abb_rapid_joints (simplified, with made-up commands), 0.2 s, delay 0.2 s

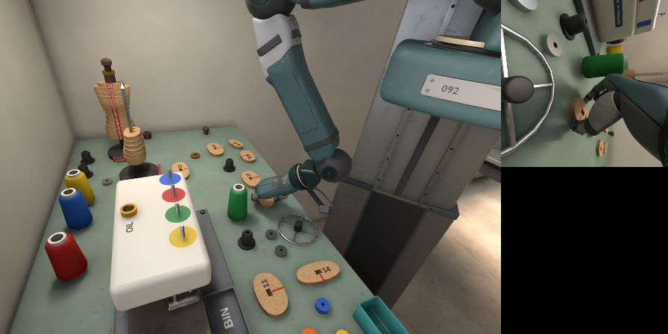R joints 90 93 126 -87 -48, 43 -299 14, -45 -33 -83, 59 -81 0, 26, tips 15 18 124, 15 73 125, 7 44 65. Torso joints 867. Base. Camera 563 -96 478, -75 -38 -54, -49 87 7
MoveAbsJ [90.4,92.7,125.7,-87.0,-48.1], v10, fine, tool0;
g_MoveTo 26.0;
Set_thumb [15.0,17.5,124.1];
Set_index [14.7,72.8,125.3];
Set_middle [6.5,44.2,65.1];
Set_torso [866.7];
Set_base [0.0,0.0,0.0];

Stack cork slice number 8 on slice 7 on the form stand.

MoveAbsJ [89.1,97.0,125.0,-97.6,-58.9], v300, fine, tool0;
g_MoveTo 11.4;
Set_thumb [15.1,24.7,123.2];
Set_index [16.0,65.5,124.4];
Set_middle [6.5,44.2,65.5];
Set_base [-0.1,0.0,0.0];
